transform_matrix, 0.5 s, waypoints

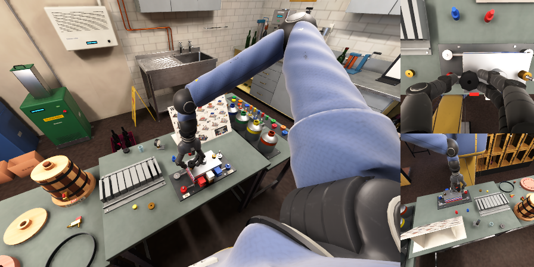R 550 -228 153, 0 0 -100, -7 -100 0, 40, tips 0 -32 176, 15 30 178, -15 31 178. Base. Camera 129 -48 776, 64 -36 -67, -49 -87 0
matrix: 0.998 -0.066 -0.004 0.550 -0.066 -0.998 -0.001 -0.228 -0.004 0.001 -1.000 0.153; gripper: 0.040; thumb: 0.000 -0.032 0.176; index: 0.015 0.030 0.178; middle: -0.015 0.031 0.178
base: 0.000 0.000 0.000

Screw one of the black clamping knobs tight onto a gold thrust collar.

matrix: 0.643 0.766 -0.004 0.548 0.766 -0.643 0.003 -0.228 0.000 -0.005 -1.000 0.153; gripper: 0.032; thumb: 0.000 -0.026 0.175; index: 0.015 0.026 0.177; middle: -0.015 0.026 0.177
